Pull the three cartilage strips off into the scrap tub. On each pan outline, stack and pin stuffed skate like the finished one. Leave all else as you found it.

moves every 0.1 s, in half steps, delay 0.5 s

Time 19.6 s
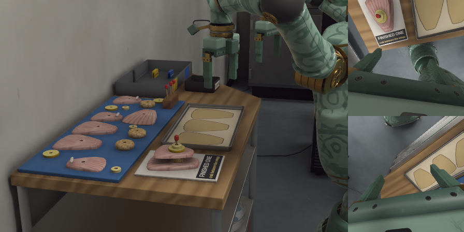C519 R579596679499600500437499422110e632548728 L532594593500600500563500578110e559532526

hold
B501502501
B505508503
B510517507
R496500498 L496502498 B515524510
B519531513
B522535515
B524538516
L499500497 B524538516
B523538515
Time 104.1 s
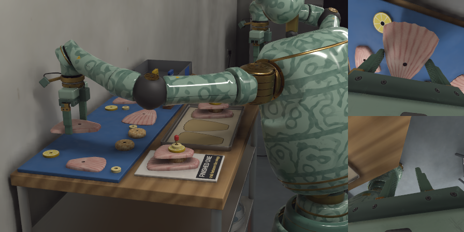C519 R582617757499600500547501588044e654577767 L426632609500600499521501598098e485593572

B500493578
B500493580
B500493580
B500493578
B500493575
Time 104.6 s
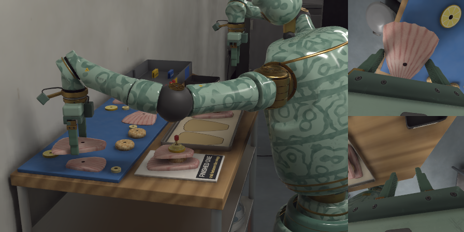C519 R556617748499600500527501596044e626577773 L437633569500600499499501600098e501593548

B501493569
B501494562
B500495554
B500496544
B500497534
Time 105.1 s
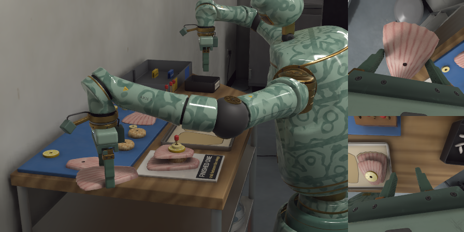C519 R526617727499600500498500600044e586577771 L464633521500600499470501595098e531593519

B500498522
B500499511
hold
hold
hold
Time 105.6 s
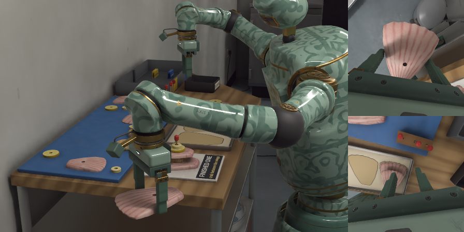C519 R510617708500600500478500597044e557577762 L490633493500600500451501587098e558594504

hold
R495502496500512500500 L502478505
R487506490500524500500 L504462515500502500500
R477510483500540500500 L508464539500506500500
R469512477500554500500 L514476564500510500500
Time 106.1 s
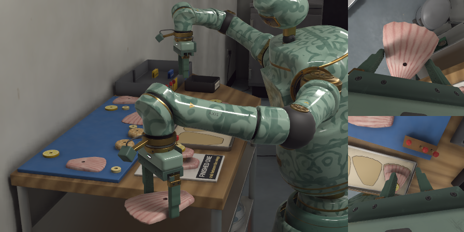C519 R507617705500600499475500597044e552577760 L494633490500600499449501586098e563593502

R464514472500564500500 L519484591500516500500
R461516470501568503500 L524488613501518498500
R459518470501572503500 L525490625501520498500
R459518470499572502500 L526492627503520499500
R459518470500572500500 L526492632503520499500
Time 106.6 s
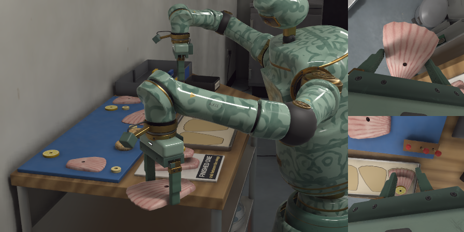C519 R504619702500600499497500600044e549577758 L495627496500600499451501587098e564592502

R461516470500570500500 L526490632503520499500
R459516470499572502500 L526490632501522498500
R460518468499574502540 L526492632501522498500
R459518470499572502540 L526492632503520499500
R458516467500572500540 L527490634503520499500
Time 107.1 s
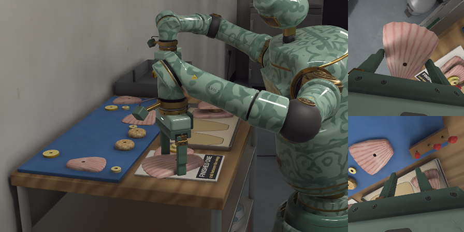C519 R493623694500600500557500582044e538579751 L500624526500600498467501594098e566590501

R459516470502572501530 L526490632502520501500
R461518470501570503500e470512460 L524490631502522501500
R464524472499564502500e478514467 L524492631503522499500
R469528477499556502500 L525492634503520499500e427482585
R481534484499536502500 L525490634502520501500e431480594
